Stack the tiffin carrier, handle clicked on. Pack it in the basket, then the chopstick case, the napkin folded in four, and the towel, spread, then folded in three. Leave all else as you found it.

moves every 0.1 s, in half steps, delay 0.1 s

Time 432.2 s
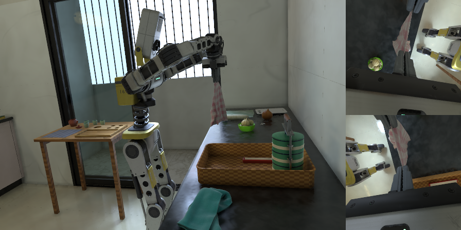C512 R554537604506597524597500474002e499499542 L559538626493597476403499526002e545504706

hold
hold
hold
hold
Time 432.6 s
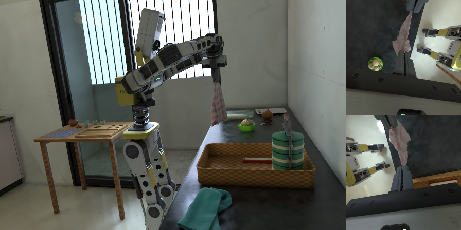C512 R554537604506597524597500474002e499499542 L559538626493597476403499526002e545504706

hold
hold
hold
R515510510501488493500 L506510508500488500500
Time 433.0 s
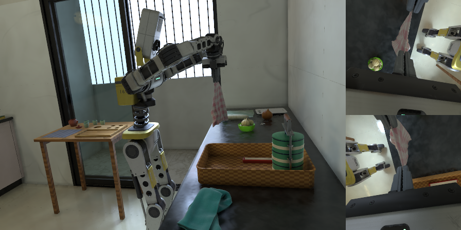C512 R554537604506597524597500474002e499499542 L559538626493597476403499526002e545504706

R533520523503474487500 L513522516500472500500
R548532536506460481500 L519532524500460500500e494504532
R559538545508452475500 L524538531500450500500e492502538
R564540549510448472500 L524542534500444500500
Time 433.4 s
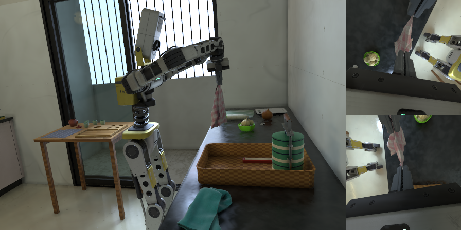C512 R562543609510595529599490497002e503502544 L563543630499597476400500503002e545505710

R564542549510446472500 L524544534500444500500
R565542547510446472500e536546535 L524544534500444500500
R565542547510446472500e533544541 L524542534500444500500
R564542549509446471500e532546548 L523542535500444500500
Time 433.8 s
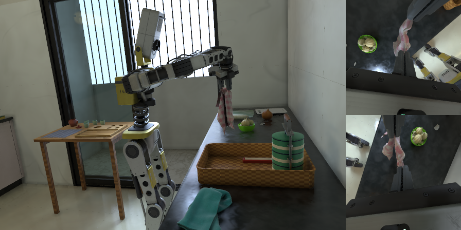C512 R576552620514590541589470534002e511512551 L568552638509597477408500461002e543507718

R561542549509446471500e535548558 L523542535500444500500
R558540546508448475500e528542569 L521542531500448500500
R547542534505452478500 L513546522500454500500
R519548506495468493500 L496550499500468500500
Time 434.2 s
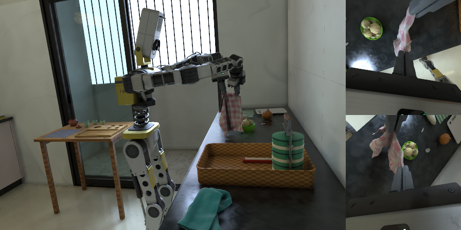C512 R588561630512584552562453562002e518522564 L573562644517597483430500428002e542509723

R489554475484484507500 L479552475501482498500
R472556458478494513500 L470552458
R468554454477498515500 L465552455e517510459
R465556455479500516500 L465554455e515510460
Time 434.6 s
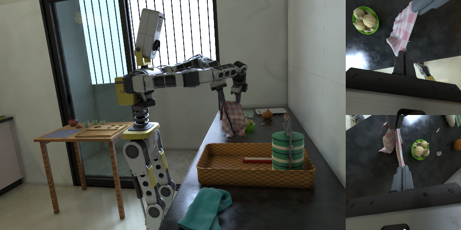C512 R586573624502590543556463574002e520527570 L568573639520597486440501420002e544512718

R465558455480500514500 L465558455
R465560452483500514500 L464558453
R465560452483500514500e493512481 L464558453
R464560453481500513500e496510483 L464558453
